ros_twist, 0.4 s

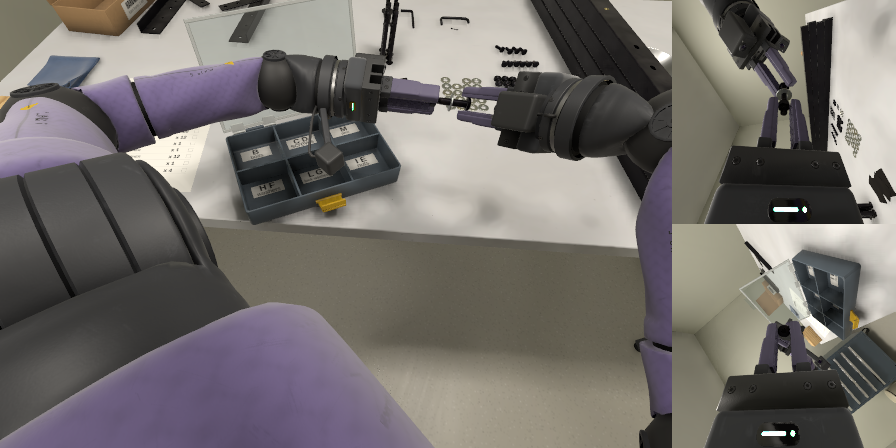R 427 193 165, 7 90 -43, -44 -36 -82, 14. L 397 235 163, 63 -77 -1, 25 22 -94, 13. Camera 109 56 404, 34 41 -85, 76 -65 0

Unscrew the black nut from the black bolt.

right_twist: {linear: {x: 0.000, y: 0.000, z: 0.000}, angular: {x: 0.00, y: 0.00, z: 0.00}}
right_gripper: {position: 0.000}
left_twist: {linear: {x: 0.000, y: 0.000, z: -0.002}, angular: {x: 0.01, y: -0.01, z: 0.00}}
left_gripper: {position: 0.028}
